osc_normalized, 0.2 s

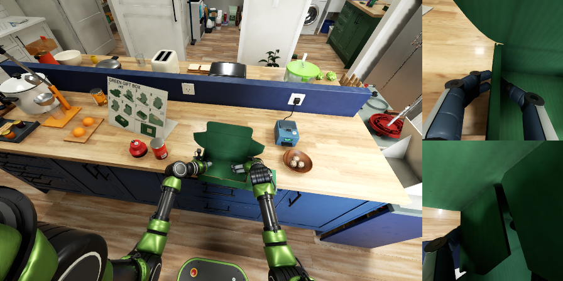R 614 -66 933, 48 55 -68, -70 71 8, 60, tips 0 -39 146, 12 38 147, -12 38 147. L 606 122 939, 76 -5 -65, -6 -100 0, 6, tips 0 13 144, 12 -10 146, -12 -10 145. Base. Head 8 50. Camera 99 8 1712, 64 9 -76, 14 -99 0

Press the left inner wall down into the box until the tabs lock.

[0.003, 0.003, -0.002, 0.000, 0.000, 0.000, -0.04, 0.000, 0.000, 0.000, 0.000, 0.000, 0.000, 0.000, 0.000, 0.000, 0.006, 0.002, 0.063, 0.116, 0.055, 0.005, 0.88, 0.000, 0.027, 0.007, 0.000, -0.031, 0.006, 0.000, -0.019, 0.001, 0.000, 0.000, 0.000, 0.000, 0.000]
